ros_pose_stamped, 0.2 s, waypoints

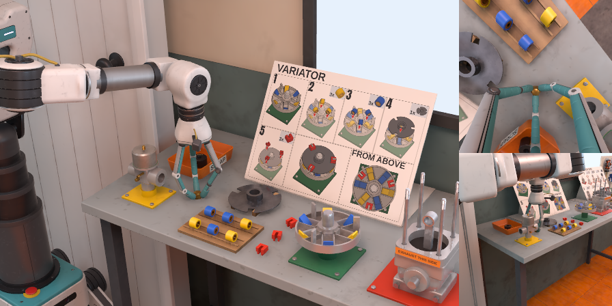R 597 143 14, 0 0 -100, -95 -32 0, 14, tips 0 -12 198, 11 7 199, -12 7 199. Camera 1702 -989 952, -58 66 -47, 77 64 -5
pose: {position: {x: 0.5974, y: 0.1429, z: 0.0136}, orientation: {x: 0.812, y: -0.583, z: 0.000, w: 0.001}}
gripper: {position: 0.0137}
thumb: {thumb_x: 0.0000, thumb_y: -0.0124, thumb_z: 0.1983}
index: {index_x: 0.0114, index_y: 0.0068, index_z: 0.1988}
middle: {middle_x: -0.0122, middle_y: 0.0071, middle_z: 0.1985}

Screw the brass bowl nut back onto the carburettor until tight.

pose: {position: {x: 0.5974, y: 0.1424, z: 0.0156}, orientation: {x: 0.813, y: -0.582, z: 0.000, w: 0.001}}
gripper: {position: 0.0000}
thumb: {thumb_x: 0.0000, thumb_y: 0.0040, thumb_z: 0.1922}
index: {index_x: -0.0103, index_y: -0.0058, index_z: 0.1894}
middle: {middle_x: 0.0089, middle_y: -0.0053, middle_z: 0.1893}
